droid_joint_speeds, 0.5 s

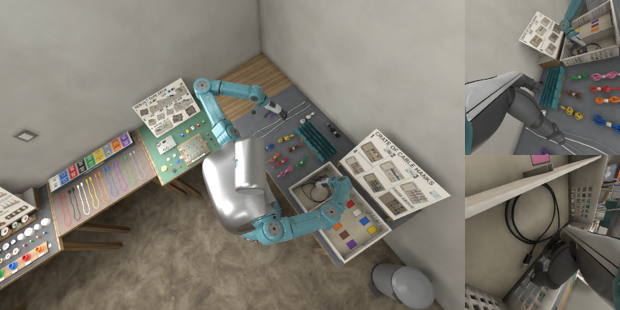R joints 70 11 -105 44 131 -65 173, 480 -34 32, 25 68 -69, -93 -2 -35, 12, tips 18 28 106, 17 66 108, 6 43 72. L joints 45 106 -45 133 98 -41 -3, 348 345 308, 0 0 -100, -83 56 0, 96, tips 15 12 123, 21 -106 124, 4 -106 125. Torso joints 375. Base. Camera 44 -288 1450, -1 41 -91, 92 -35 -17

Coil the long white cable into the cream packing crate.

[0.10, 0.02, -0.18, 0.08, 0.18, 0.06, -0.01, 0.87, 0.000, 0.000, 0.000, 0.000, 0.000, 0.000, 0.000, 0.000, 0.000, 0.00, 0.00, 0.00, 0.00, -0.01, 0.00, 0.00, 0.00, 0.000, 0.000, 0.000, 0.000, 0.000, 0.000, 0.000, 0.000, 0.000, 0.002, 0.000, 0.000, 0.000]
